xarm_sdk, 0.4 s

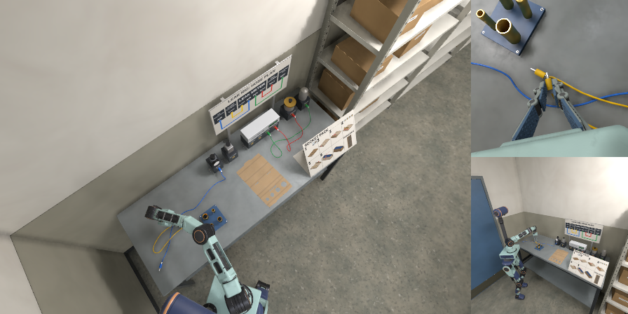R 323 492 917, 5 -36 -93, -99 -16 0, 15. Base. Camera 176 -36 2737, 35 16 -92, 30 -95 -6
arm.set_servo_cartesian([323.2, 491.8, 916.7, 179.8, -21.5, -81.0])
arm.set_gripper_position(90)
base.move(0.0, 0.0, 0.0)

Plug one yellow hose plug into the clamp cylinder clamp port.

arm.set_servo_cartesian([330.4, 495.7, 974.5, 181.6, -24.8, -76.3])
arm.set_gripper_position(0)
base.move(0.2, 0.1, 0.0)
